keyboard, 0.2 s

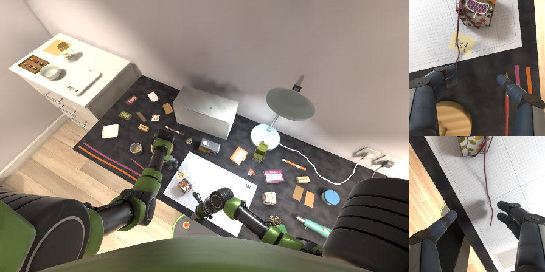R -15 966 111, -13 98 16, 76 0 65, 73, tips 0 -46 146, 12 44 147, -12 44 146. L -198 966 306, 14 98 -15, -72 0 -69, 73, tips 0 46 146, 12 -44 147, -12 -44 147. Base. Head 0 62. Camera 1015, 0 88 47, 100 0 0

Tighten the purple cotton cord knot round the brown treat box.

R> d1 L> a1 w1
